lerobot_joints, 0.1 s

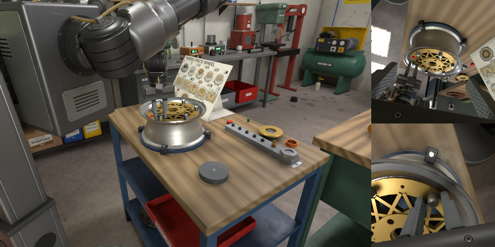R joints 114 18 -124 138 -56 -3 152, 363 -168 136, 0 0 -100, -76 65 0, 26. L joints 104 32 -92 89 -66 41 51, 535 110 306, -21 -60 -77, 94 -33 0, 110. Torso joints 795. Base. Camera -295 -621 477, 80 42 -43, 46 -89 -1
{"right_j1.pos": 113.8, "right_j2.pos": 18.2, "right_j3.pos": -124.2, "right_j4.pos": 137.7, "right_j5.pos": -56.0, "right_j6.pos": -2.7, "right_j7.pos": 152.2, "right_grip.pos": 23, "left_j1.pos": 104.1, "left_j2.pos": 32.5, "left_j3.pos": -91.7, "left_j4.pos": 89.4, "left_j5.pos": -65.7, "left_j6.pos": 41.1, "left_j7.pos": 51.3, "left_grip.pos": 100, "t1.pos": 795.4, "forward.pos": 0.0, "left.pos": 0.0, "turn_left.pos": 0.0}

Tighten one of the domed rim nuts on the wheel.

{"right_j1.pos": 115.2, "right_j2.pos": 18.5, "right_j3.pos": -123.6, "right_j4.pos": 138.3, "right_j5.pos": -56.1, "right_j6.pos": -1.4, "right_j7.pos": 152.7, "right_grip.pos": 28, "left_j1.pos": 104.1, "left_j2.pos": 32.5, "left_j3.pos": -91.6, "left_j4.pos": 89.5, "left_j5.pos": -65.7, "left_j6.pos": 41.0, "left_j7.pos": 51.4, "left_grip.pos": 100, "t1.pos": 795.4, "forward.pos": 0.1, "left.pos": 0.0, "turn_left.pos": 0.0}
